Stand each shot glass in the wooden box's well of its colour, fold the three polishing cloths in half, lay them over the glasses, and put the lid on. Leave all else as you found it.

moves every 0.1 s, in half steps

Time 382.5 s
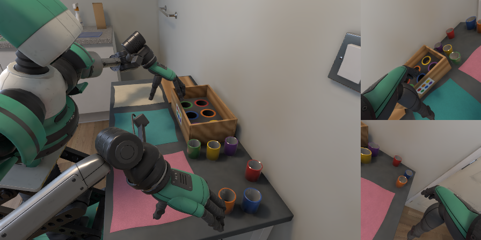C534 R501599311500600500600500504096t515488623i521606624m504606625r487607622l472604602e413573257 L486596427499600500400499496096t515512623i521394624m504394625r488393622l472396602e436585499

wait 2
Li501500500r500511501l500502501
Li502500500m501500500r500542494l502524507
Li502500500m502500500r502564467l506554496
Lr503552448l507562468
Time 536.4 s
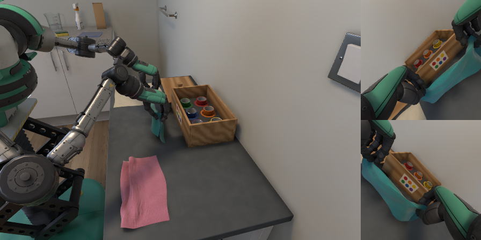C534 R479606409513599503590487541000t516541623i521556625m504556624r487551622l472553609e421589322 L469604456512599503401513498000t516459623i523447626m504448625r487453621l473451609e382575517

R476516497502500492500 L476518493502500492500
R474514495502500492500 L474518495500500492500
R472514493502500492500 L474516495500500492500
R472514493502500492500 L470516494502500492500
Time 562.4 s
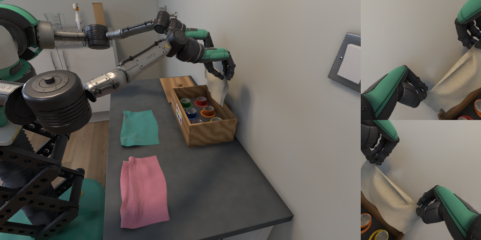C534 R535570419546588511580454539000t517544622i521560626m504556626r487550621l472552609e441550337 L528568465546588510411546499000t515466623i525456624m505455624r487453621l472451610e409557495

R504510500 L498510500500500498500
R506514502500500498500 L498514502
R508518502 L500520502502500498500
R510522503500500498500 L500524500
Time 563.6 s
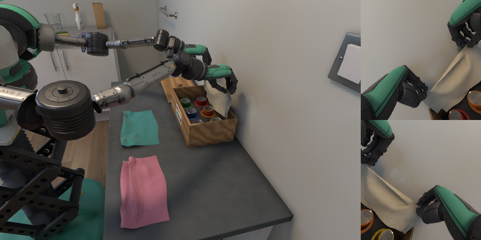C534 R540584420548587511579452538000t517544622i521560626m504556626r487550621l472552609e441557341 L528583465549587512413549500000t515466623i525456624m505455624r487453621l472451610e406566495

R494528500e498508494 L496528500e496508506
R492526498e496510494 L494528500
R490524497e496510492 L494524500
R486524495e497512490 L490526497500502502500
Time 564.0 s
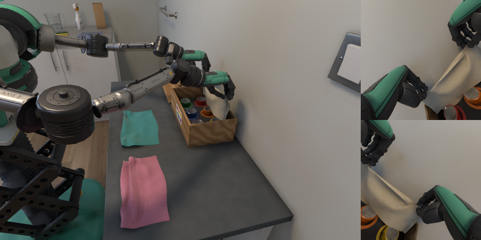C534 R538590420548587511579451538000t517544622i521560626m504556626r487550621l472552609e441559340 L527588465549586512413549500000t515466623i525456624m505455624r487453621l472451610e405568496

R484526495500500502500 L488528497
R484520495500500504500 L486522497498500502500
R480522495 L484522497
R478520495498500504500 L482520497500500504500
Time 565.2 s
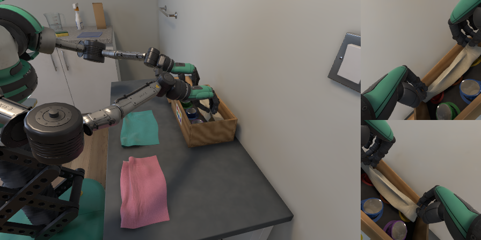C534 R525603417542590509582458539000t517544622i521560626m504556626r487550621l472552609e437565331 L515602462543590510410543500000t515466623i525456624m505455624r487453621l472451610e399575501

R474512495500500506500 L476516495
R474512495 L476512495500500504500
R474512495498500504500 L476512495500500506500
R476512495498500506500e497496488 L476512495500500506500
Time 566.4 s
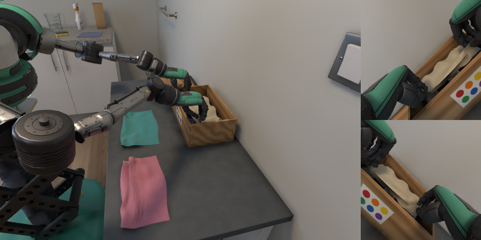C534 R515608415537593508584463539000t517544622i521560626m504556626r487550621l472552609e435565326 L506607460537593508407537499000t515466623i525456624m505455624r487453621l472451610e395578504

hold
Rt500512495i500487496m500494497r500502501l500502500 L498500500t502484494i495506497m499502498r500498501l500498500
Rt499499499i500497498m500503498r500509501l499507501 Lt501495498i497494501m499490501r499488501l499491501
Rt498484502i500507499m500511499r500516501l499514501 Lt500507500i498481502m499483501r499477502l499478501
Rt498481502i500510499m500512499r501514500l500516500 Lt501510501i500481501m500481501r500484500l499481500
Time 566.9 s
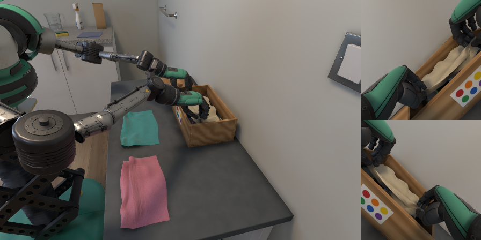C534 R515607415537593508584463539011t516536623i521562625m504563625r487562622l471562610e435565326 L506607460537593509407537499008t515468623i522446626m504443625r486437623l471437611e395578504

Rt499481502i500512500m500511500r501508499 Lt500512502i499478500r501492499l501487499
Rt500491500i500506500m500505500r500506499l501507499 Lt500506501i499487499m500490500r501495499l502495498
Rt500495500 Li500494500
Rl501502500 Li500499500
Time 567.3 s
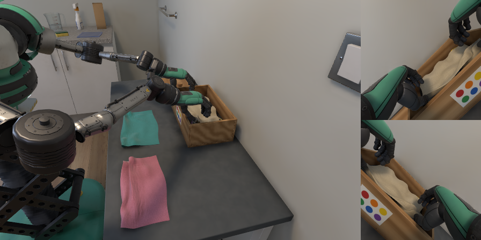C534 R516607415537593508584463539029t515527624i521570625m504570625r487569621l472571609e435565326 L506607460537593508407537499031t515476624i521430625m504431625r488431622l473428609e395578504

Rt500495501 Ll500499500
L500498500
Rt499495501
Rt499495501
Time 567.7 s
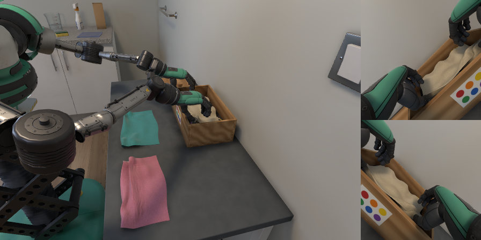C534 R516607415537593508584463539031t515524624i521570625m504570625r487570621l473572609e435565326 L506607460537593508407537499031t515476624i521430625m504430625r488429622l473427609e395578504

hold
hold
R498500498 L498498498
R496498498500498500500t499497500 L496496498
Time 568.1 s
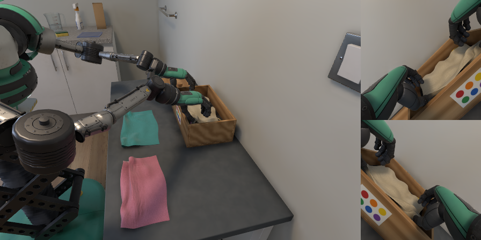C534 R516607415537593508584463539032t515523625i521570625m504570625r487570621l473572609e435565326 L506607460537593508407537499031t515476624i521430625m504430625r488429622l473427609e395578504

R494494498 L496492498
R494490500500498502500 L494488498500500502500
R494486500 L494486498
R496482500500500502500t500499500 L496484500500500502500
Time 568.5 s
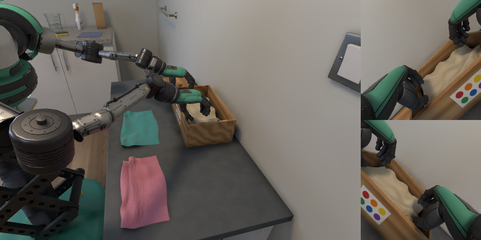C534 R514605414536593508584464540035t514521625i521570625m504570625r487570621l473572609e435564325 L505605459536593508407536499031t515476624i521430625m504430625r488429622l473427609e395577505

R498480500500500502500t501502499 L498480500500500502500
R500474500500500504500 L498476500500500504500e508482504
R500470500500500504500t501502500 L498472498500500506500
R498468500498500504500t500501500 L498468500
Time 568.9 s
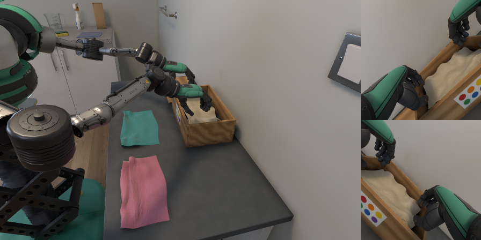C534 R514600414533594508585467540032t515523624i521570625m504570625r487570621l473572609e436562325 L505600459533594508406533499031t515476624i521430625m504430625r488429622l473427609e397574505

R498472500498500504500 L498468498498500504500
R498474500500500504500 L498472500498500504500
R498480500500500504500 L500478500500500504500
R500484500 L500484500500500504500
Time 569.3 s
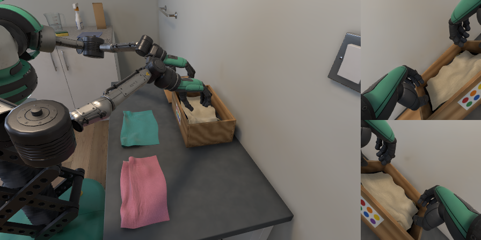C534 R514596414531595507586469541032t515523624i521570625m504570625r487570621l473572609e436559325 L504595459531595508405531498031t515476624i521430625m504430625r488429622l473427609e398572505

R500488500500500502500 L500488500
R500492500 L500492500
hold
hold
hold
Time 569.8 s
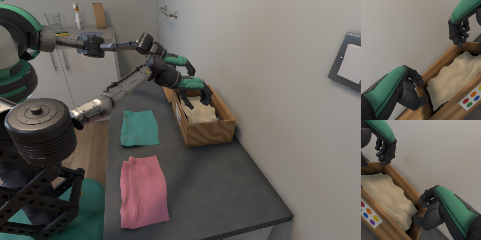C534 R514594414530595507586470541032t515523624i521570625m504570625r487570621l473572609e437559326 L504594459530595507405530498031t515476624i521430625m504430625r488429622l473427609e398571505

R494498500t500494500i500506500m500507500r500507500l500507500 L494498500t500506500i500494500m500494500r500494500l500494500
R488498497500500502500t500488500i500512500m500512500r500512500l500511500 L488498499500500502500t500512500i500489500m500489500r500489500l500488500
R476498497t500483500i500516500m500517500r500517500l500517499e497492490 L476498497t500512500i500488500m500488500r500488500l500490500
R466500494498502504500i500513500r500513500l500511499 L466498494498502504500
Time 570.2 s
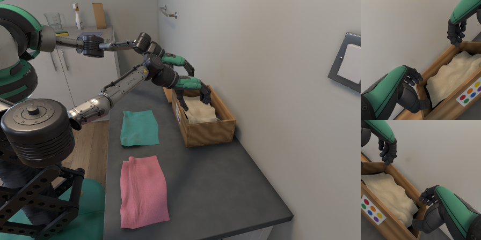C534 R511594414529595507587471541059t515510624i521584625m504584625r487584621l472587609e436558324 L501594459529595507404529498053t515487624i521419625m504419625r488418622l472417609e397571506

R452498491498502506500t500492500 L454500494498502506500l500497500
R442500491498502508500l500501500 L444500493500502508500
R434498491498502508500 L436498491500502508500
R431498488498502508500 L432498490498502508500e474496529
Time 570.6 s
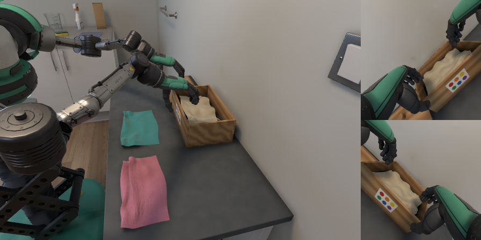C534 R500594412525597505588475540068t515505624i521589625m504588625r487589621l472590609e434558320 L491594457525597506403525500057t515489624i521417625m504417625r488416622l472414609e393572510

R429498488498502508500l500501500e487492473 L430500490498502508500
R428500490497502510500 L428500490497502510500
R430502490497502510500 L430504490497502510500
R430510490497502510500 L432512490497502510500
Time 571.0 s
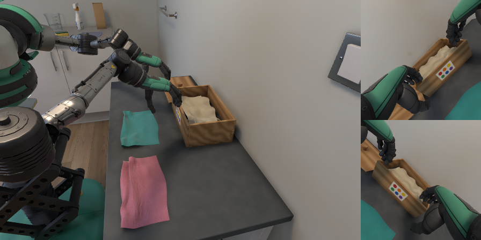C534 R483594409519598503590481538068t515505624i521589625m504588625r487589621l472591609e431557315 L474594455519598504402519501057t515489624i521417625m504417625r488416622l472414609e387571516

R432516492499502510500 L436518491497502510500
R434522493499502510500 L436524493499502510500
R438530493498502508500 L438530493500502508500
R438534493498502508500e492506492 L440536491498504508500
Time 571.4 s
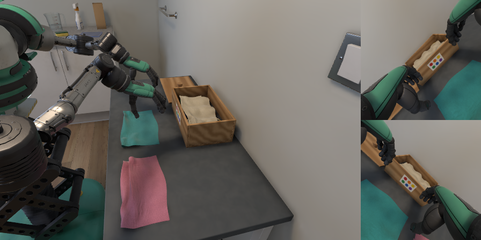C534 R469600408513599502592487537068t515505624i521589625m504588625r487589621l472591609e429559312 L460600453513599502401513502057t515489624i521417625m504417625r488416622l472414609e380573520

R438536493497502510500e492506492 L440538493497502510500
R438538493497502510500e492512492 L440538493499502510500
R438540493498502508500e492516492 L442538493500502508500
R442540493498502508500e494514496 L444540493500502508500
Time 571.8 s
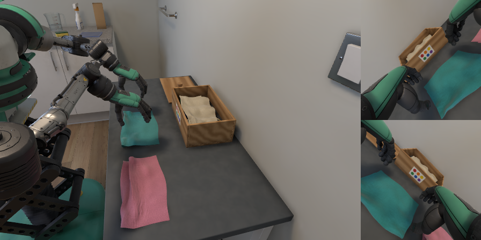C534 R456608406507600501593493536068t515505624i521589625m504588625r487589621l472591609e427561310 L448608452507600501400507503057t515489624i521417625m504417625r488416622l472414609e374575522

R452542493 L456544494500502506500
R466544496500500506500 L470548494500502504500
R480544499500500504500 L484544497
R492538500 L492538498
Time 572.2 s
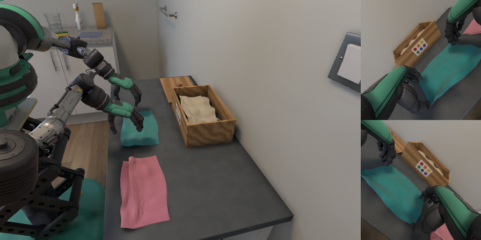C534 R450617405504600501593496535068t515505624i521589625m504588625r487589621l472591609e426565310 L442617451505600501400505504057t515489624i521417625m504417625r488416622l472414609e369577523

R496528500 L498526498e498502500
R496516500 L498516498
R498506500 L500506500
hold
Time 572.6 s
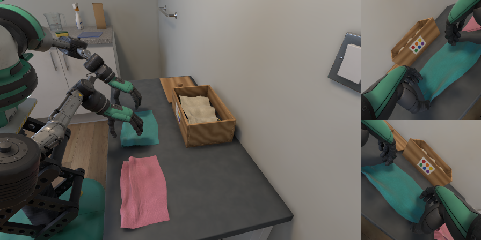C534 R449620405504600501593496535068t515505624i521589625m504588625r487589621l472591609e425567310 L442621451505600501400505504057t515489624i521417625m504417625r488416622l472414609e368578523

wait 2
R500500500 L500500500
R500502500 L500502500
R500506500 L500504500
R500508500 L500508500
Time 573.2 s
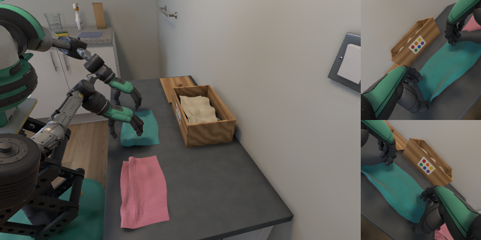C534 R449621405504600501593496535068t515505624i521589625m504588625r487589621l472591609e425567310 L442621451505600501400505504057t515489624i521417625m504417625r488416622l472414609e368578523

R500510500 L500510500
R500512500 L500512500
R500516500 L500514500
R500518500 L500516500
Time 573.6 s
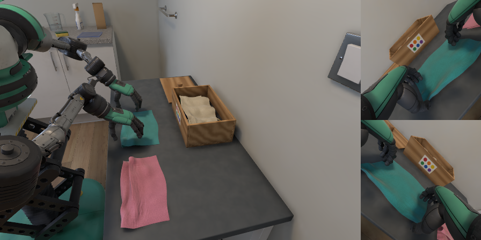C534 R449624405504600500593496535068t515505624i521589625m504588625r487589621l472591609e425568310 L442624451505600501400504504057t515489624i521417625m504417625r488416622l472414609e368579523

R500518500 L500518500
R500516500 L500518500498500500500
R500516500 L500516500
R500514500 L500514500
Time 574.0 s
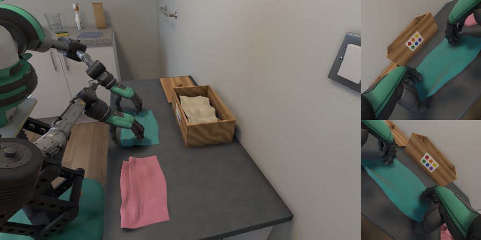C534 R449627405504600501593496535068t515505624i521589625m504588625r487589621l472591609e425570310 L442628451504600500400504504057t515489624i521417625m504417625r488416622l472414609e367580523

R500512500 L500510500
R500508500 L500508500
R500506500 L500506500
hold
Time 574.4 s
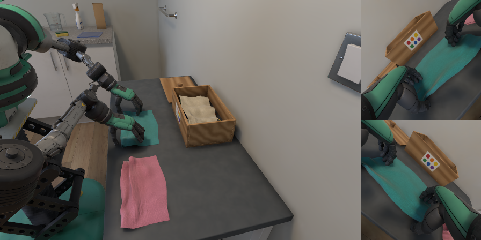C534 R449629405504600501593496535068t515505624i521589625m504588625r487589621l472591609e424570311 L442629450505600500400505504057t515489624i521417625m504417625r488416622l472414609e366581522

L498502500
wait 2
R500502498500500498500t500503500i500496500m500497500r500497500l500497501 Lt501496500i500503500m500502500r500503500l500503500
Rt500509500i500491500m500492500r500491500l500492501 Lt500491500i500508500m500508500r500508500l500509500
Rt500513500i500487500m500488500r500488500l500488500 Lt500487500i500512500m500512500r500512500l500512500
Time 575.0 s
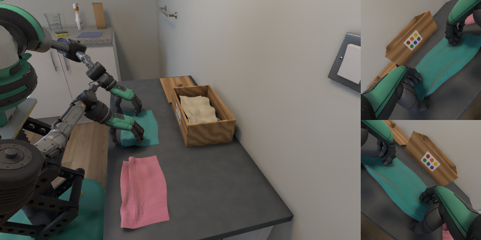C534 R449629405504600501593496535061t515507624i521583625m504583625r487583621l473585610e424570310 L441629450504600500400504504049t515486624i521422625m504421625r488421622l472420609e366581522

Rt500513500i500488500m500488500r500488500l500490499 Li500512500m500512500r500512500l500512500
Rt500512500i500488500m500488500r500488500l500491499 Lt501489500i500505500m500506500r500506500l500505500
Rt500511500i500493500m500490500r500490500l500495500 Lt501497500i500505500m500505500r500505500l500504500
Rt500511500i500495500m500496500r500495500l500494500 Lt501496500
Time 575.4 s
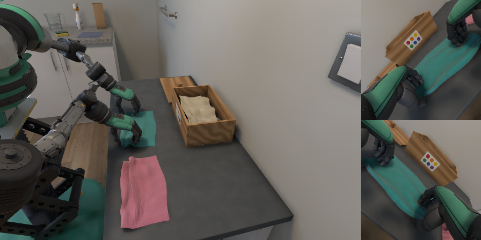C534 R449629405504600501593496535039t514516625i521571625m504569625r487569621l472574609e424570310 L441629450504600500400504504032t515478625i521431625m504431625r488431622l472429609e366581522

R502504500t500511500i500496500m500497500r500497500l500495500 Lt501498499i500501500m501500500r500504500l500504500
Rt501508499i500495499r500495500l500492500 Lt501489498i500504499m500502500r500505500l500505500
Rt502517496i499490498m500494499r500493500l500493500 Lt502480495i500509498m500504499l500505500
Rt503524493i499486496m500491498r500493500l500493500 Lt502478494i500510497m500506498
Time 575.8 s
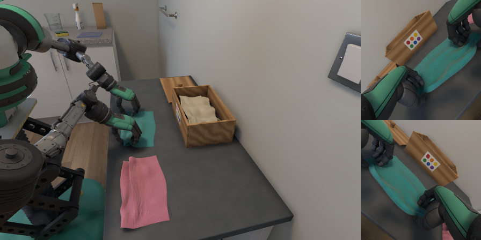C534 R450629405504600501593496535021t515528623i521564624m504565624r487563622l472566609e424570310 L442630450504600500400504504014t516465622i521438624m504434625r488436622l472435609e366581522

Lt501486496i500508498r500503500l500503500
Rt501510497i500492498r500496500l500496500 L500500500t500497500i500503500m500503500r500503500l500503500
Rt500502500i500496500m500497500r500496500l500496500 Lt499505502i500499501m500500501r500503500
Rt499498501i500498500 Lt499507503m500500501r500503500l501503500
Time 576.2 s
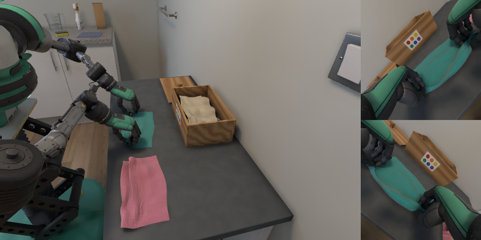C534 R450629405505600501593495535009t517536621i521559624m504561624r487558622l472560609e424571310 L442630451505600500400505504004t516459621i521442624m504437624r488440622l472438609e366581522

Rt499497502i500498501r500497500l500497500 Lt499507503i500498501m500501501r500503500
Rt499497502r500497500l500497500 Lt499506502i500498501l500502500
Rt499497502i500499501m500498501 Lr500502500l500502500
Rm500498501r500497500l501497500 Lr500502500l500502500
Lt500502501
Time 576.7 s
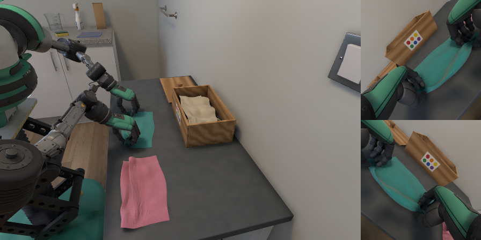C534 R450629405505600501593495535012t516531624i521558625m504559625r487554622l472556609e424571310 L442630450505600500400505504012t515466623i521440625m504438625r488443622l472441609e366581522

Ri500499500m500498500r500497500l500497500 Lt500502501
Rm500498500 Li500499501
hold
Rr500499500
Rm500498500 Ll500501500
Rr500499500 Lr500501500
hold
Rt500501500i500498500l500499500 Li500501500m500501500
Rt500507498i500495499m500497499 L502502500t500494499i500504499m500503500
Rt501515495i500491497m500495498r500499500 Lt501486496i500507498m500505499
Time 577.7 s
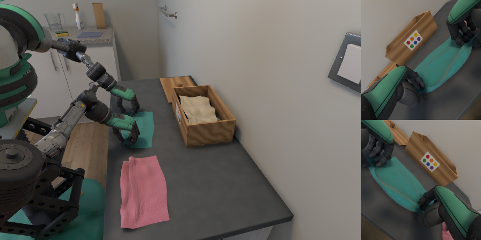C534 R450629405505600501593495535011t516531624i521556625m504557625r487551622l472553609e424571310 L442630450505600500400505504012t515467624i521441625m504438625r488445622l472443609e366581522

Rt502523492i500488496m500492497 L504502502t502478492i499511496m500507498
Ri499488496 Li499509497m500507498r500501500l500501500
Rl501499500 L504502502r500502500l500502500
Rt502516494i499488495m501492497r500498500l501498500 L506504502i500507497
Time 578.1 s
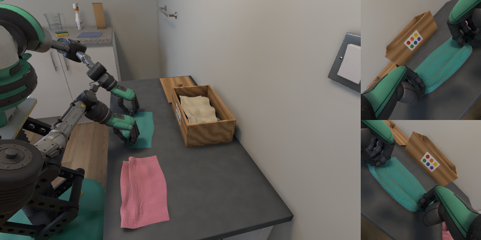C534 R450629405505600501593495535002t515538622i521555625m503556625r487551622l472552609e424571310 L442630451505600500400505504000t517454620i520446624m504443624r488445622l472443609e367581522

Ri499487495 Li500508497m500504498l500502500
Rl500498500 L506502502t501490496r500501500
Rt502517494i499487495m501491497r501498499
Lr500501500
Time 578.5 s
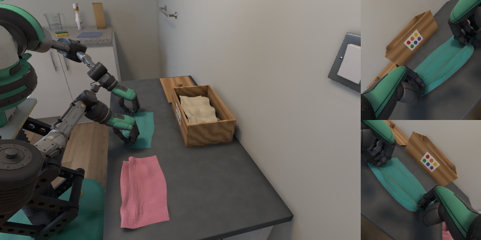C534 R450629405505600501593495535001t515538622i520554625m504555626r487549622l472550609e424571310 L443630451504600500400504504000t516453620i521445624m504446623r488447622l472445609e367581522

Ri500487495l500499500 Li499510497m500502500l500501500
Rt502518493m501491496r500499500 Lt501491496
Ri499486495 Lr500501500
Lt501498499i500503498m500495501r499495501l499495501
Rm500490496 L500498500t500518504i501488501m500482503r499481501l498483502
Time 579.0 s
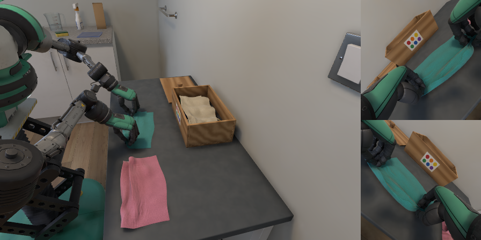C534 R450629405505600501593495535001t515538623i520553626m504555626r488547622l472549609e424570310 L443630451505600500400505504000t515453620i520446625m504447623r487447622l472445609e367581522

L500492500t500533505i501475501m499471502r500469500l500474501
Rt502519492 L500488500t500535504i500477501m500477501r501477499l500478500
Ri500486494 L502486498500502500500t500533501i500480500m500485500l501486499
L504484496502506500500t500514499m501493499r500494499l501491498
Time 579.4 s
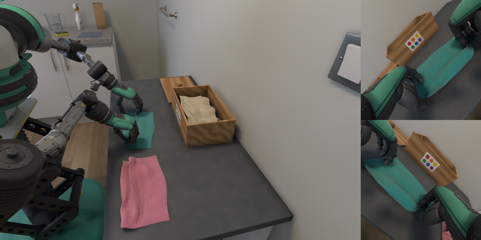C534 R450629405505600501593495535001t515538623i519553626m504554626r488547622l472549609e424570311 L443628451505600500400505505053t515488625i521421626m504419625r488419622l471419611e367580522

L508486496502510498500t500503500m500496500
L510488495502512496500l501496499
L508492496500510498500
L504496496500508498500
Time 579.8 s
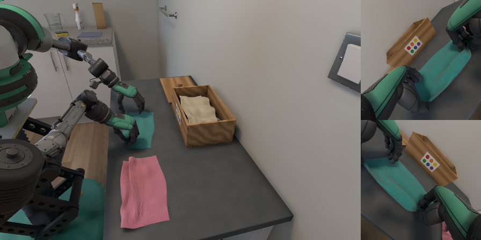C534 R450629405505600501593495535001t515538623i519553626m504554626r488547622l472549609e424570311 L445625450506600501401506512062t515492625i521415626m504415625r487415622l472413609e368579523

L502498498
hold
hold
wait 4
Lt500505500i500495500m500495500r500494500l501497500
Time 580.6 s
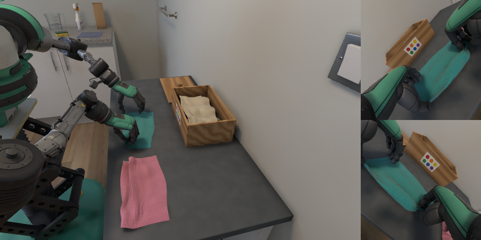C534 R450629405505600501593495535001t515538623i519553626m504554626r488547622l472549609e424570311 L445625450507600501401507514061t515492625i521415626m504415625r487415622l472413609e368579523

L500502498500500502500t500507500i500493500m500493500r500492500l501496499
L500504498
L500506496500500504500l500496499
L500510496l499498499
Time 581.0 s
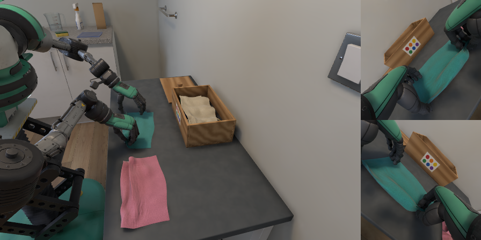C534 R450629405505600501593495535001t515538623i519553626m504554626r488547622l472549609e424570311 L445626449505600501401505514075t515498625i521409626m504408625r487408622l473407608e369579522

L500510498l499498500
L500510498
L500510498l500499500
L500510500
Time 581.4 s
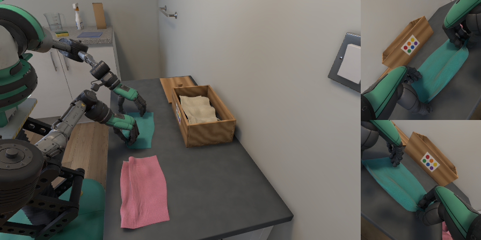C534 R450629405505600501593495535001t515538623i519553626m504554626r488547622l472549609e424570311 L445629449505600501401504514075t515498625i521409626m504408625r487407622l472406608e369580522

L498510500
hold
L500504500
Rm501490496 L500504500
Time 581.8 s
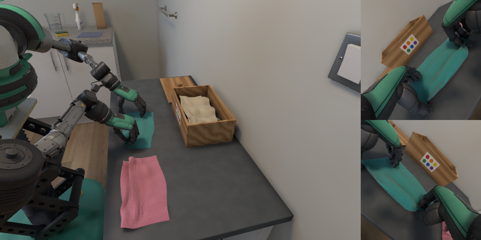C534 R450629405505600501593495535001t515538623i519553626m504554626r488547622l472549609e424570311 L445629449504600501401504514075t515499625i521409626m504408625r487407622l472406608e368581522

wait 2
Lt500496500i500504500m500506500r500506500l500505502
Lt500490500i500510500m500511500r500511500l500511502
Lt500489500i500511500m500512500r500512500l500512501
Lt500489500i500511500m500512500r500512500l500511500
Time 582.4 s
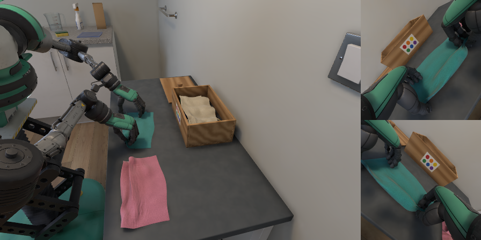C534 R450629405505600501593495535001t515538623i519553626m504554626r488547622l472549609e424570311 L445629449504600501401504514064t515496624i521417626m504418625r487417622l472417610e369581522

Lt500489500i500511500m500512500r500512500l500510499
Lt501488500i500512500m500511500r500511500l500509500
Lt501488500i500506500m500505500r500505500l500505500
Lt501488500i500504500m500503500r500503500l500503500
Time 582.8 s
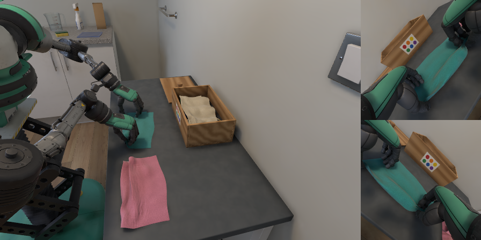C534 R450629405505600501593495535001t515538623i519553626m504554626r488547622l472549609e424570311 L445629449504600501401504514045t514490625i521430626m504430625r487430622l472428609e369581522

Lt501488500
Lt500487500
Lt501495499i500504499m500502499r500503500l500503500
Lt501485498i500509498m500505499r500508500l500508500
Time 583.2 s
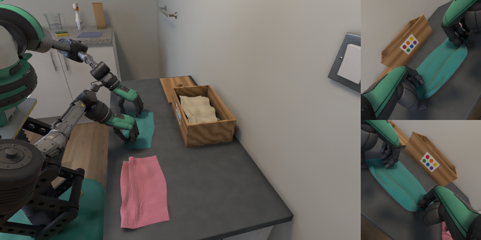C534 R450629405505600501593495535001t515538623i519553626m504554626r488547622l472549609e424570311 L445629449504600501401504514037t514484625i521432626m504432625r487431622l472429609e369581522

Lt502478495i499514497m501508498r500509500l500509500
Lt502476495i499512497m501507498
Lt501485496i500508498m500506499r500505500l500505500
Lt500498500i500503500m500504500r500505500l500505500
